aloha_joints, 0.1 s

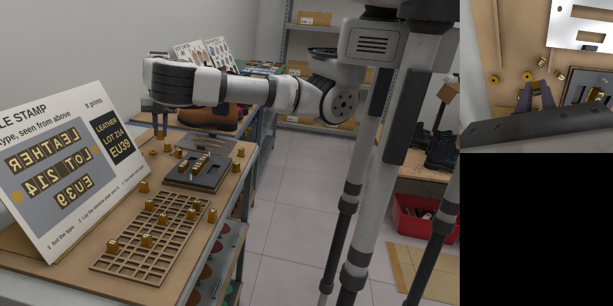R joints -36 96 94 100 85 85 7, 742 -123 96, 0 0 -100, -94 -34 -1, 17. Torso joints 678. Base. Camera 264 805 502, 23 -88 -42, -96 -28 6
[-0.631, 1.678, 1.633, 1.748, 1.481, 1.490, 0.116, 0.16, 0.678, 0.000, 0.000, 0.000]

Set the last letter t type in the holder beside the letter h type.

[-0.758, 1.687, 1.621, 1.949, 1.478, 1.484, 0.173, 0.00, 0.678, 0.000, 0.000, 0.000]
